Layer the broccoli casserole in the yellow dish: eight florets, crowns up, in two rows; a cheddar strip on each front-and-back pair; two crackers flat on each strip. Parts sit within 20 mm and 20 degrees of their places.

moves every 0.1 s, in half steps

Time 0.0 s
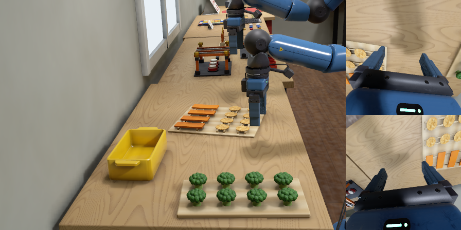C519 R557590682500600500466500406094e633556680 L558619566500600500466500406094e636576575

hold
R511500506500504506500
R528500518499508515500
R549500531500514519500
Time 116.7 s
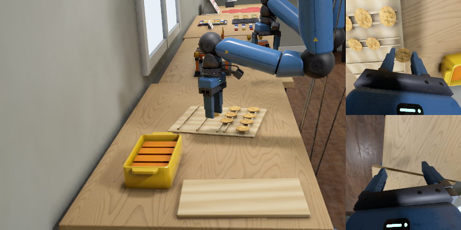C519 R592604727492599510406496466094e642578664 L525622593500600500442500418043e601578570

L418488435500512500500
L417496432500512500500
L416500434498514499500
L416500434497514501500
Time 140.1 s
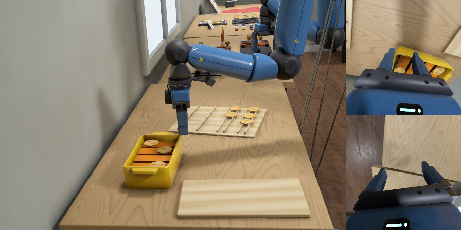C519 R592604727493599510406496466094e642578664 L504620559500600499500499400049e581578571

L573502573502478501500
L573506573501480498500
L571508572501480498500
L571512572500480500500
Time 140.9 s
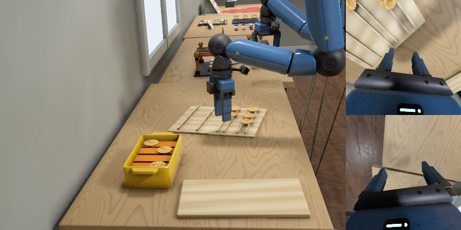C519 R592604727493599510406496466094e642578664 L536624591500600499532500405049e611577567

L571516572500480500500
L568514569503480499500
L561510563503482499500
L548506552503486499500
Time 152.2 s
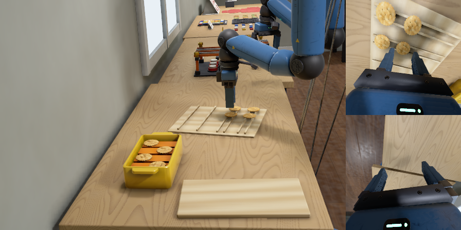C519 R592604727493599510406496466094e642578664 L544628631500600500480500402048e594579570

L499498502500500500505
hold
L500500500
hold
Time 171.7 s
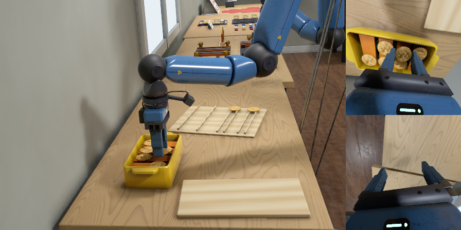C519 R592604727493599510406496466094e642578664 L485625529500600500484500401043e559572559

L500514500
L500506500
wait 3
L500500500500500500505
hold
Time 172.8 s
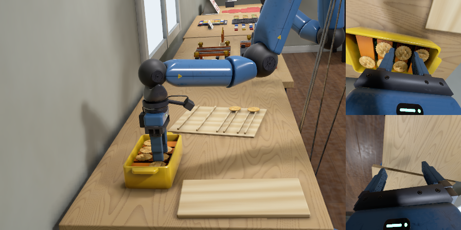C519 R592604727493599510406496466094e642578664 L485627530500600500484500401048e559572559

L502490501
L502474501
L507468511500498500500
L516472528500496500500
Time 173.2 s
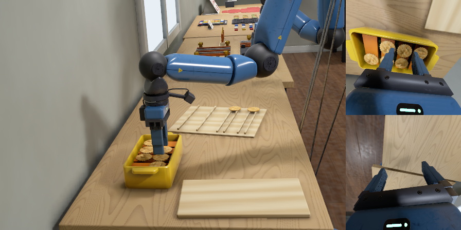C519 R592604727493599510406496466094e642578664 L486622531500600500485500401048e559572560

L527482551500494500500
L539492572500492500500
L547496585500492500500
L548498590500492500500
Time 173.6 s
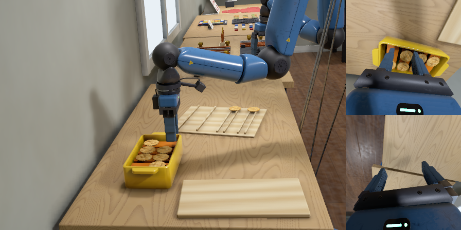C519 R592604727493599510406496466094e642578664 L495620548500600499491499400048e569576567

L550500590500490500500
L550502590503490499500
L548502590503490499500
L548502590500490500500
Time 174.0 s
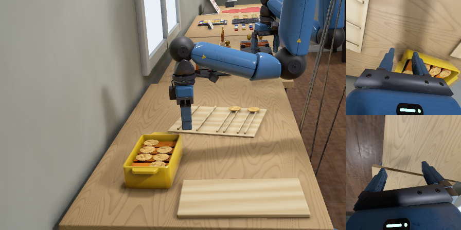C519 R592604727493599510406496466094e642578664 L506620568500600499498499400048e582578572

L548502590500490500500
L548504590503490499500
L550506590503492499500
L550508590502492501500
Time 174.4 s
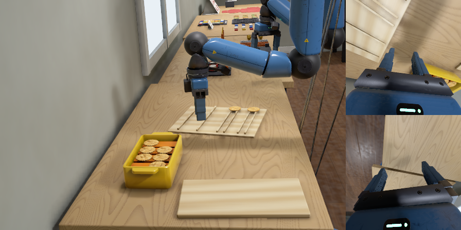C519 R592604727493599510406496466094e642578664 L517621588500600499505499400048e592579573

L548510590502490501500
L547512592501490498500
L547514592501490498500
L548516590503490499500
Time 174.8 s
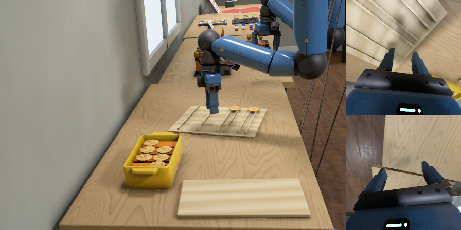C519 R592604727493599510406496466094e642578664 L528624608500600499513499401048e596579570

L548514590502490501500
L547512592502490501500
L547512592503492499500
L547512592503492499500
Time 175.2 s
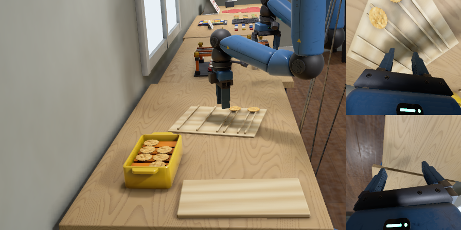C519 R592604727493599510406496466094e642578664 L537626625500600499519499402048e594579570

L544510589501490498500
L542506583501490498500
L534502570502494501500
L525502551502496501500
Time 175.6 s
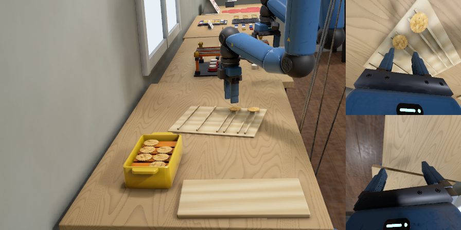C519 R592604727493599510406496466094e642578664 L547627644499600499526499403048e590579576

L515500530
hold
L499500502
hold
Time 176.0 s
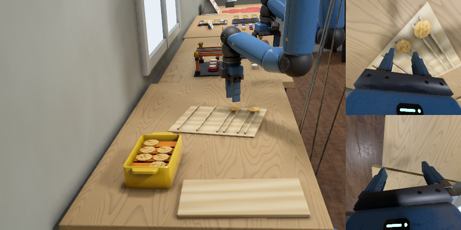C519 R592604727493599510406496466094e642578664 L548628646500600500527500404048e589579578

hold
L500500500500498500505
hold
hold
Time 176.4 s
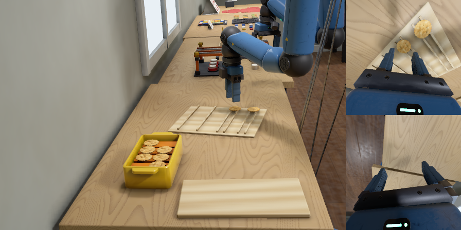C519 R592604727493599510406496466094e642578664 L548628646500600500527500404053e589579578

hold
hold
hold
L500510500
L500528500
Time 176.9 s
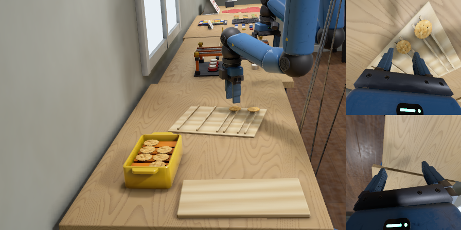C519 R592604727493599510406496466094e642578664 L548629646500600500527500404053e589579578

L500536500
L500534500
L500526500
L500516500
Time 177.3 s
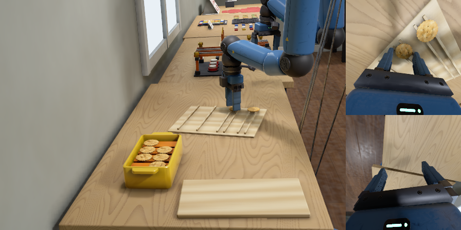C519 R592604727493599510406496466094e642578664 L548636646500600500527500404053e589579578

L500510500
hold
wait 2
L500498500500500500497
L501498498500500500496
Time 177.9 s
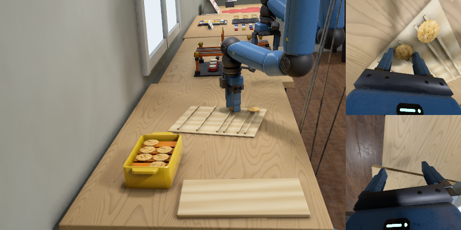C519 R592604727493599510406496466094e642578664 L548637646500600500527500404053e589579578

hold
L500500500
hold
L500500500500500500497
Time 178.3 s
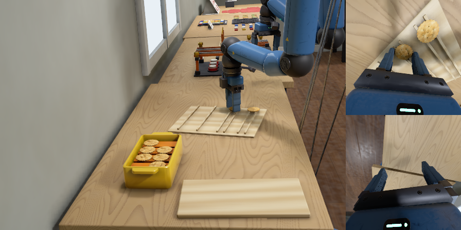C519 R592604727493599510406496466094e642578664 L548637646500600500527500404046e589579578

hold
L500500500500500500497
L500496500
L500490500
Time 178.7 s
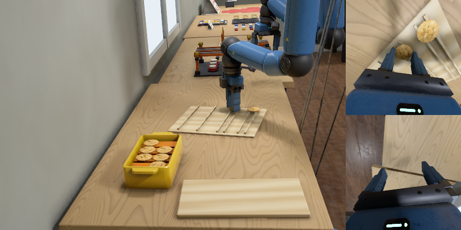C519 R592604727493599510406496466094e642578664 L548637646500600500527500404043e589579578

L500480500
L500468500
L500472500
L500486500
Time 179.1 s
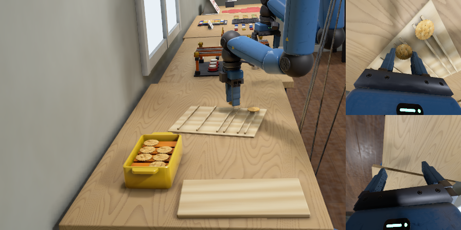C519 R592604727493599510406496466094e642578664 L548631646500600500527500404043e589579578

hold
hold
hold
L495482490
L486466479500498500500
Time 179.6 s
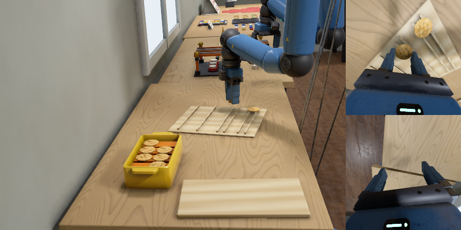C519 R592604727493599510406496466094e642578664 L547628645500600500528500404043e589579578

L469464454500496500500
L456468430500494500500
L448478415500492500500
L443486411500492500500
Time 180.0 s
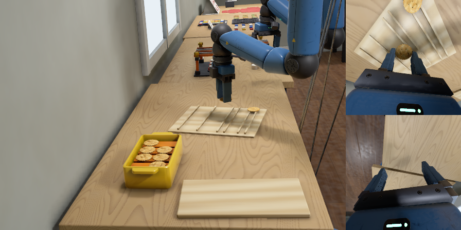C519 R592604727493599510406496466094e642578664 L537622629500600501533501405043e591579573

L442492409498492499500
L442496409498492499500
L441500411499494502500
L441502411499494502500
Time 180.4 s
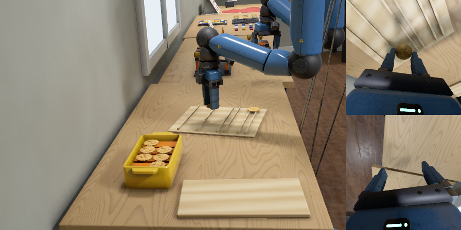C519 R592604727493599510406496466094e642578664 L524622610500600501538501407043e593579572

L442500409497492501500
L440500408497492501500
L440500408498492499500
L440500408498492499500
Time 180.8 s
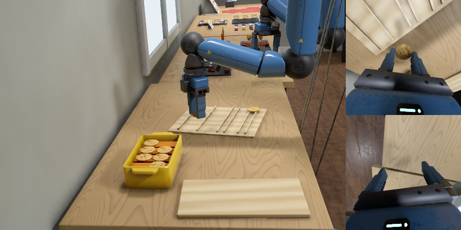C519 R592604727493599510406496466094e642578664 L511621590501600500543500410043e589579574

L439500410499492502500
L439500410499492502500
L442500409497492501500
L442500409497492501500
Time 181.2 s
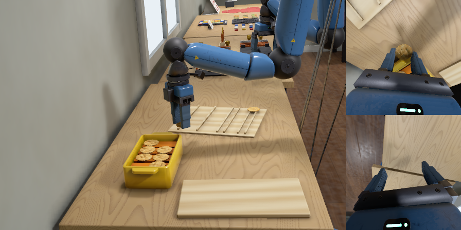C519 R592604727493599510406496466094e642578664 L500621572500600500548500412043e578578573

L444500414500494500500
L448500422500494500500
L461500441497494501500
L475500462
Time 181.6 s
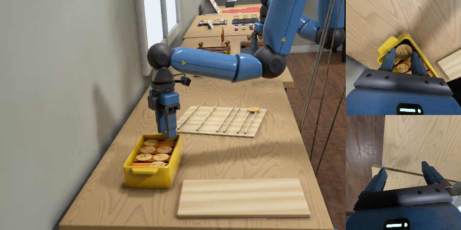C519 R592604727493599510406496466094e642578664 L489622555500600500553500415043e567575569

L487498481
hold
hold
hold
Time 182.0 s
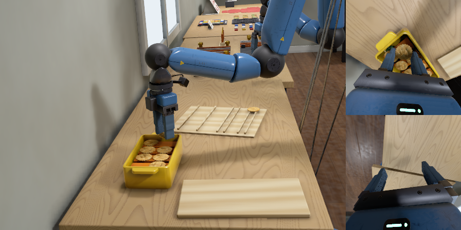C519 R592604727493599510406496466094e642578664 L488621553500600500552500415043e565575568

hold
L500516500
L499530502
L499526502
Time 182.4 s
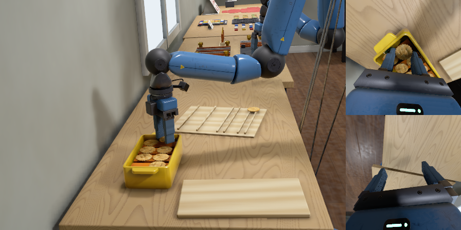C519 R592604727493599510406496466094e642578664 L488626553500600500552500415043e566575568

L500514500
hold
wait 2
L500500500500500500506
hold
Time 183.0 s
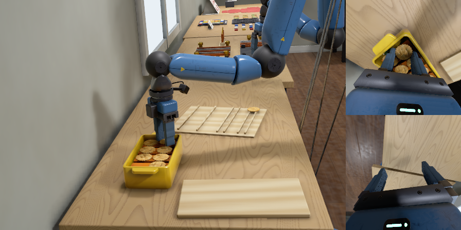C519 R592604727493599510406496466094e642578664 L488627553500600500552500415043e566575568

hold
hold
hold
hold
L502490501
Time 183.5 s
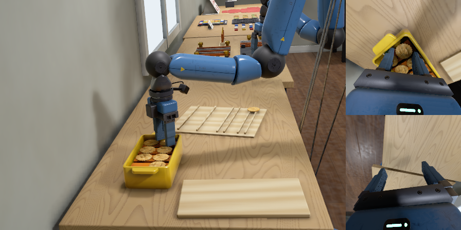C519 R592604727493599510406496466094e642578664 L487627553500600500552500415049e566575568

L502472501
L511466512
L526472530
L545484549500498500500
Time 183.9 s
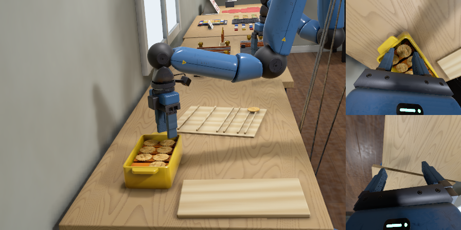C519 R592604727493599510406496466094e642578664 L489621555500600500553500415049e568576569

L562492567
L571498578
L574500582
L574502582501498498500
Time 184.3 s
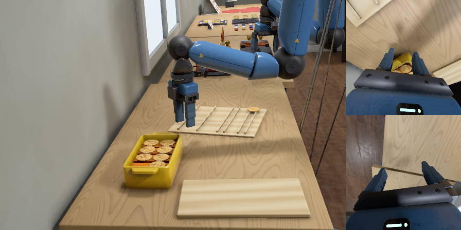C519 R592604727493599510406496466094e642578664 L505620573499600499553500415049e584578573

L574504582
L572506581
L572510581502498501500
L574512582
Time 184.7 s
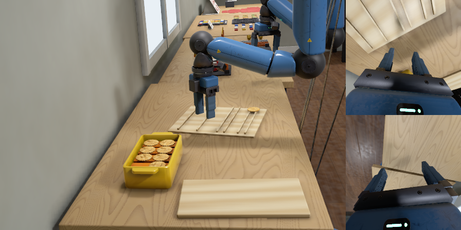C519 R592604727493599510406496466094e642578664 L521621591499600499554500416049e597579571

L574512582
L574512582
L572514581503498499500
L572514583
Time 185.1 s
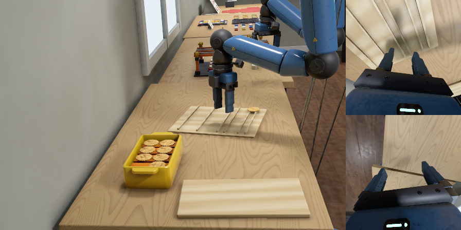C519 R592604727493599510406496466094e642578664 L538624609499600499555500417049e604578565

L573514583501498498500
L573512583
L572510583
L570508582
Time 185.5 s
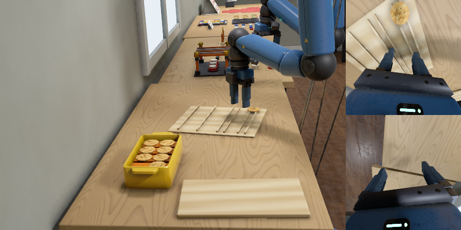C519 R592604727493599510406496466094e642578664 L554626626499600499556500417049e599578562

L567508577503498499500
L556504565
L541502547
L524500529
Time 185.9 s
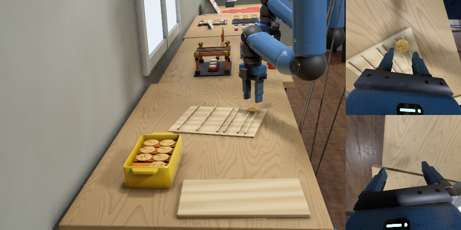C519 R592604727493599510406496466094e642578664 L566627640499600500557500418049e594578566

L509500511
L501500503
hold
hold
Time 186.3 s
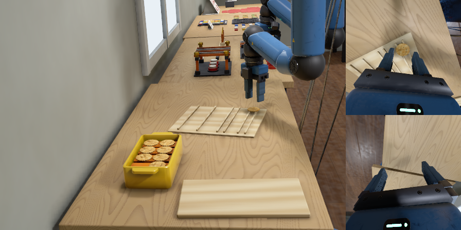C519 R592604727493599510406496466094e642578664 L568627642500600500557500418049e594579567

L499518502500500500503
L499536502
L499538502
L500532500
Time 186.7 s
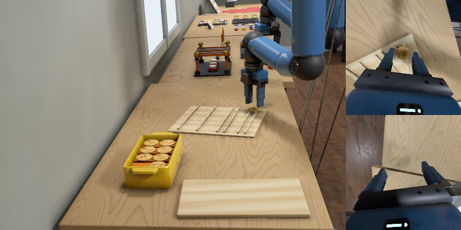C519 R592604727493599510406496466094e642578664 L567634642500600500557500418049e594579567

L500522500
L501512498
L500506500
L500502500
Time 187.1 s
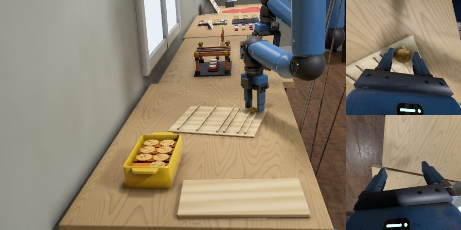C519 R592604727493599510406496466094e642578664 L567637642500600500557500418052e594579567

hold
hold
L500500500500500500497
L500500500500500500496
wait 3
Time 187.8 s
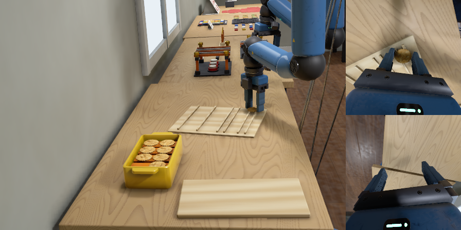C519 R592604727493599510406496466094e642578664 L567637642500600500557500418048e594579567

L500498500500500500497
hold
L500500500500500500497
L500496500
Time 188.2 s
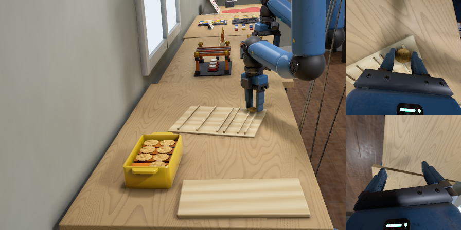C519 R592604727493599510406496466094e642578664 L567637642500600500557500418044e594579567

L500492500
L500482500
L500468500
L500470500
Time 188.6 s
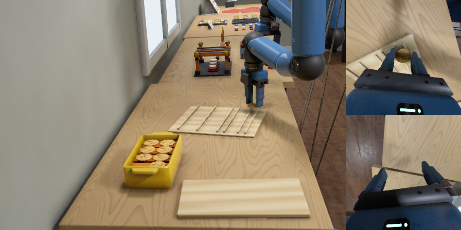C519 R592604727493599510406496466094e642578664 L567632642500600500557500418043e594579567

hold
hold
L494482492
L485466480
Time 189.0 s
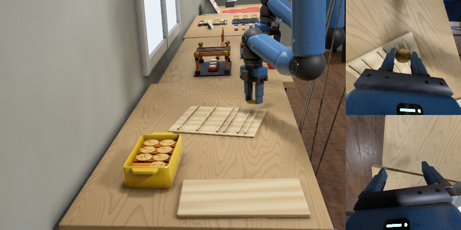C519 R592604727493599510406496466094e642578664 L566628641500600500557500418042e594579567

L468464458
L451468437
L443478424
L439486418500502500500
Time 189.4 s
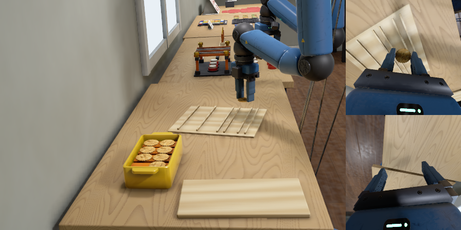C519 R592604727493599510406496466094e642578664 L555622627500600501557500417042e599578562

L435492417
L435496417
L435498417
L435500415497502501500
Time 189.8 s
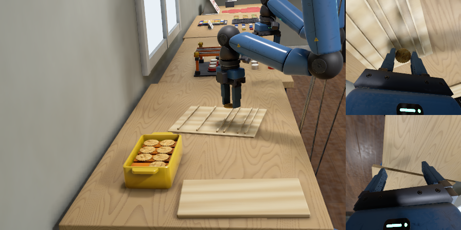C519 R592604727493599510406496466094e642578664 L541621609501600501556501417042e605577563

L435500415
L434500415
L433500417
L433500417
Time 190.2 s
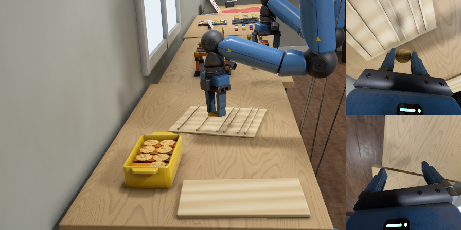C519 R592604727493599510406496466094e642578664 L527621590501600501555500417042e603578569

L435500417497502501500
L435500417
L434500415
L434500415
